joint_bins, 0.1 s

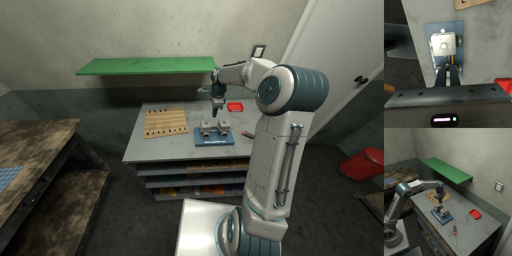R joints 5 27 24 89 -12 66 100, 581 110 200, 0 0 -100, 98 18 0, 7. Torso joints 510. Camera 3 160 672, 69 9 -72, 13 -99 0

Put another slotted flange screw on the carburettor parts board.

122 134 134 119 123 133 140 0 128
